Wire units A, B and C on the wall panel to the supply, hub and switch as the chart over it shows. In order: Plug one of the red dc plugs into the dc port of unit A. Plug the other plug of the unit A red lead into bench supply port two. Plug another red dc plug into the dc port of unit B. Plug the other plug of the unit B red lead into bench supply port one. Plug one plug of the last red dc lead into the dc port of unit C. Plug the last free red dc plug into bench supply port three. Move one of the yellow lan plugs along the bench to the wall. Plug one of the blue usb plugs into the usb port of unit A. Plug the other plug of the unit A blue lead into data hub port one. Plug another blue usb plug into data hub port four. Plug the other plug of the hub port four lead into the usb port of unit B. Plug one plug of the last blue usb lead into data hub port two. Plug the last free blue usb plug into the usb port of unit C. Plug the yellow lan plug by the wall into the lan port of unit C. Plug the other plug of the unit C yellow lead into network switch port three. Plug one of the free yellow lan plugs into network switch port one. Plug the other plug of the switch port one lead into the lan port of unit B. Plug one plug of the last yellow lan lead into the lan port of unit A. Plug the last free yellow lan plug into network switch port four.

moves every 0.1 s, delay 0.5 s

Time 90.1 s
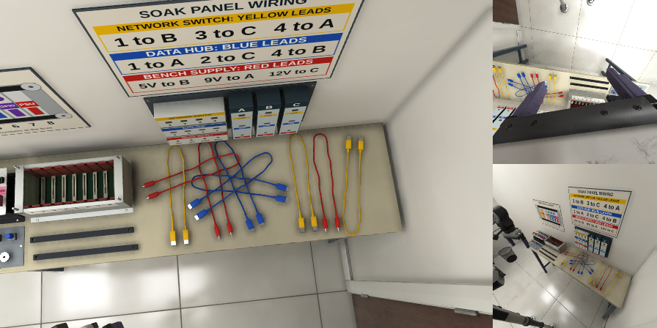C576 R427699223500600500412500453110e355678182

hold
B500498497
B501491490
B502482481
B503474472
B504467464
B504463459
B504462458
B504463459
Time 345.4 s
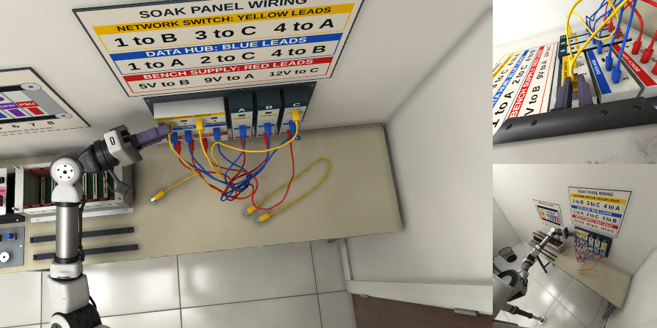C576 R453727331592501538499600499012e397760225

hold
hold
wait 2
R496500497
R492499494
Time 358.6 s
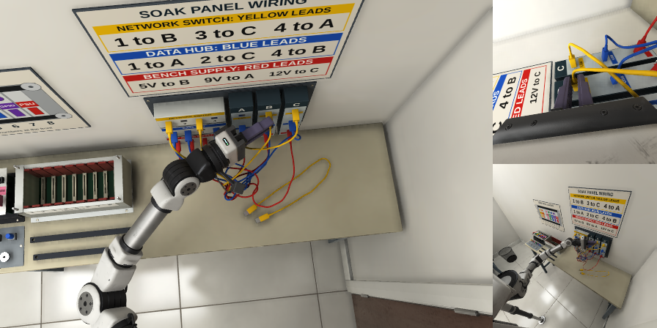C576 R509727335584501555500600498012e410765238

R502500500
hold
hold
R502500500500500500510
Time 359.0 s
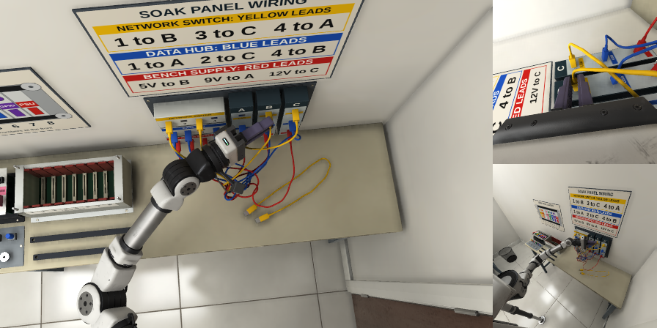C576 R509727335584501555500600498012e410765238

R502500500500500500509
hold
hold
hold
hold
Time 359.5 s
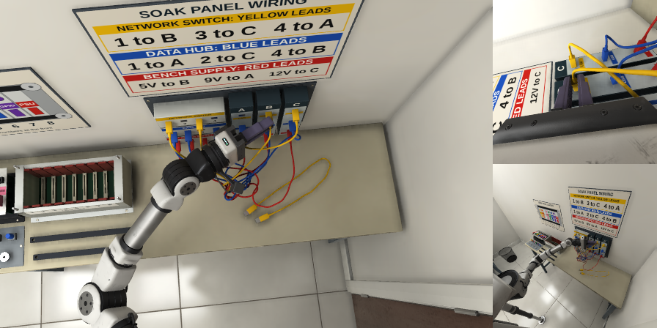C576 R509727335584501554500600498012e410765238

hold
hold
hold
hold
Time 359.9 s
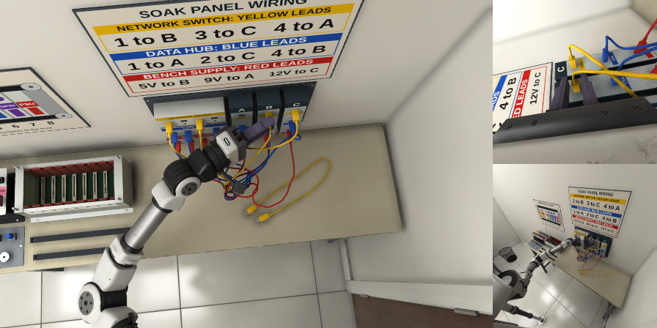C576 R510727335584501554500600498021e410765238

R496500496
R493500493
R488497488
R486492485
R485483485500499501500
R489476484500497504515
R494477480498490511500
R498483474496484517500e473442492
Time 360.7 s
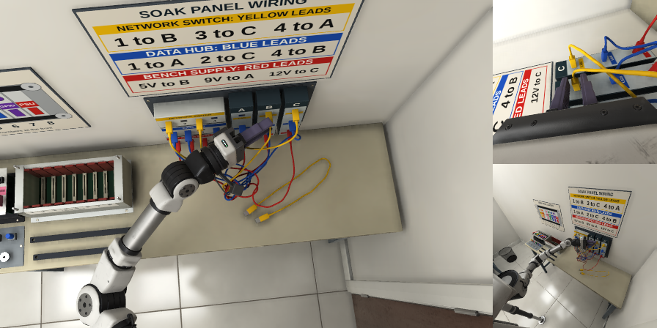C576 R508727334584501555500600498021e409765237

R502494468494478523500e485442500
R502504465491472527500
R502513465487469529500
R501519465484468529500
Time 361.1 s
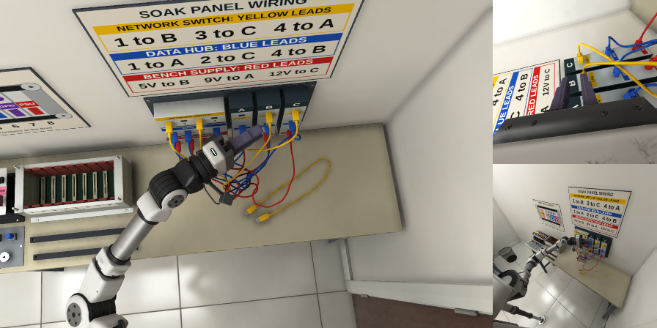C576 R503721327583503556498600498021e403761232

R502529467480468528500
R502538470477468526500
R502547474474468523500
R501554477473470521500e570473537
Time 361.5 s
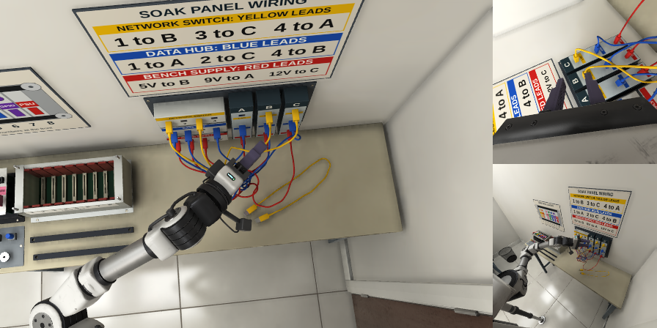C576 R503718315558531576469594485036e395737232

R501560483472472518500e563488531
R501563488473474514500e554495524
R500563495476477509500e544507520
R499562500478480506500e537514517
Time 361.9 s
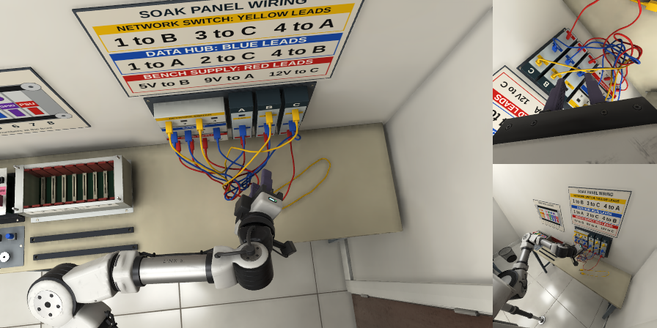C576 R503730301502564577452568445036e412704247

R498557504482485504500e526520514
R497547506487490502500e520513509
R497533504493494501500e511508505
R497519502e504504502
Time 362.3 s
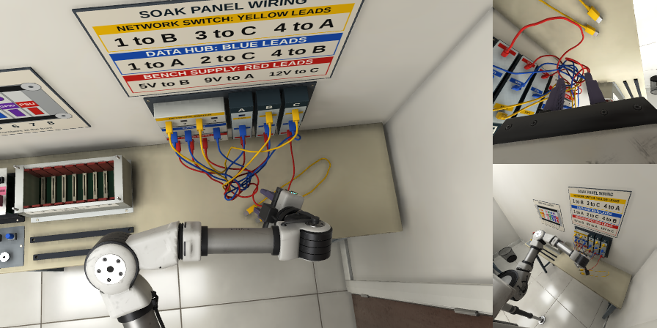C576 R503753294458581540469529409036e438697260

R498509501
hold
hold
hold
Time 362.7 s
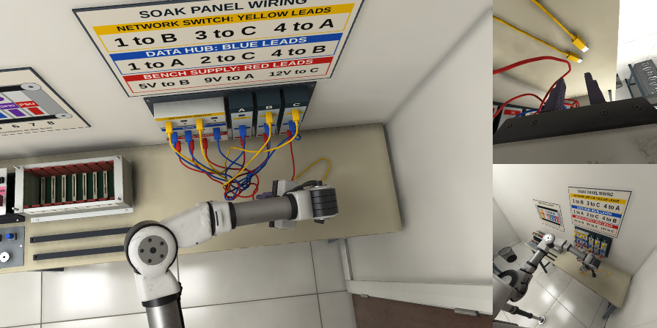C576 R502777295446584507491502400036e450703266

R494500497500500503500
R487502494500500507500
R486507494500500509500
R490513497500500508500
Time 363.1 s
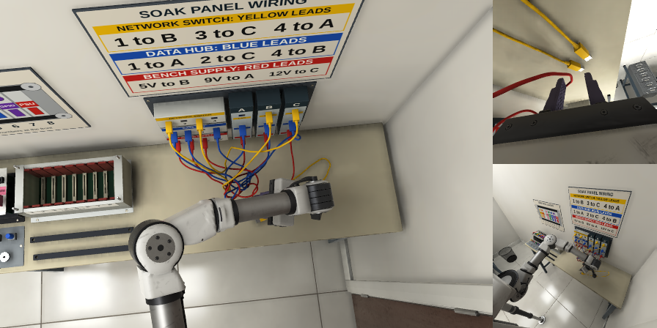C576 R501782296445584504493500400036e452704266

R498517501
R504518504e513506504
R507515505e516501503
R507510505e514500502
R505506503e508500501
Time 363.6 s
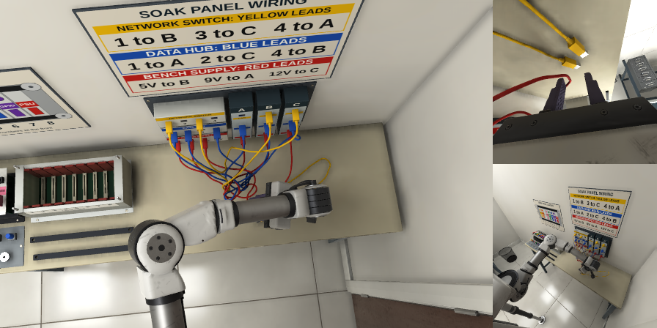C576 R497783294439579504493500400036e452704266

hold
hold
hold
hold
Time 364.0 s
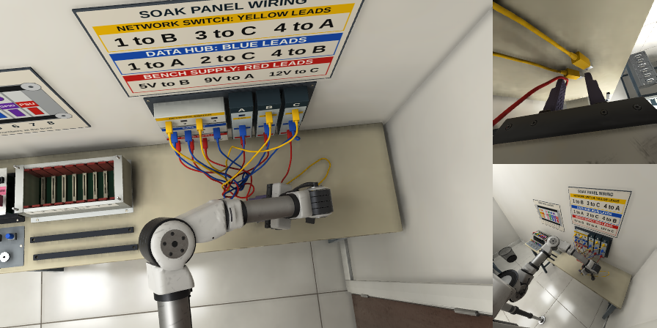C576 R498790295436576504493500400036e457706268

hold
R500500500500499500464
hold
R500501500500500500500
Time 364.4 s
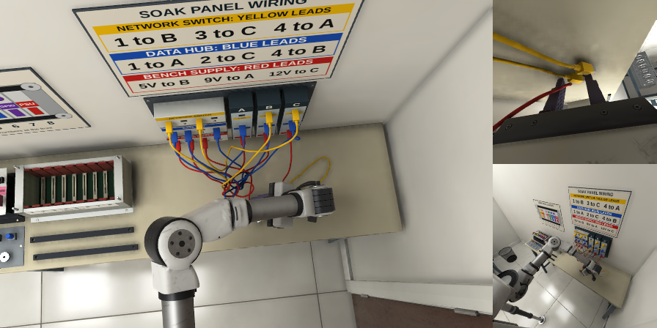C576 R499791296436577504493500400036e459706268

R500501500
hold
hold
hold
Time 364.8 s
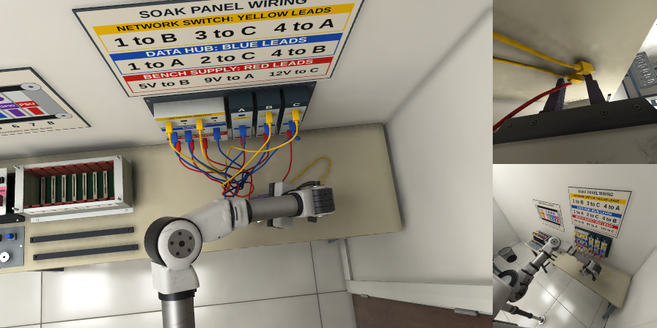C576 R499791296436577504493500400036e459706268

hold
hold
hold
hold
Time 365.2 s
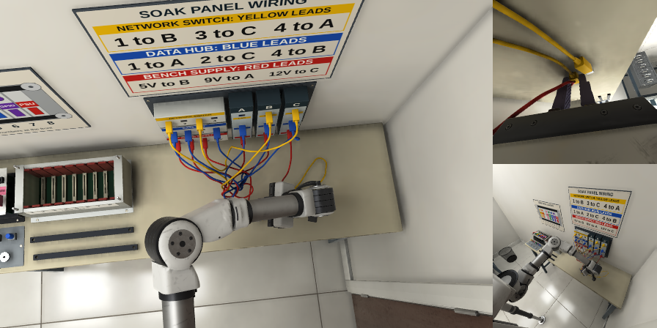C576 R499791296436576504493500400013e460706268

R496500499
R492498498
R487496495
R485496491
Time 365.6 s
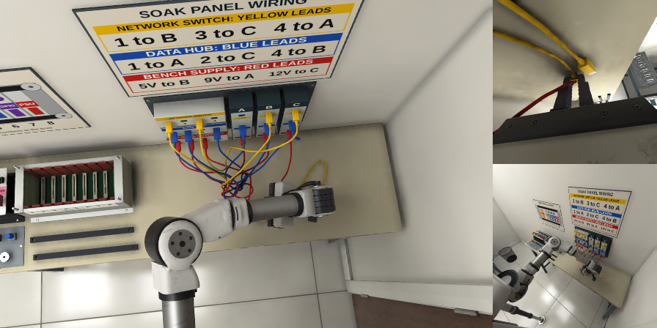C576 R499791296436576504493500400013e459706268

R485499488
R487502487
R491505489
R494507492
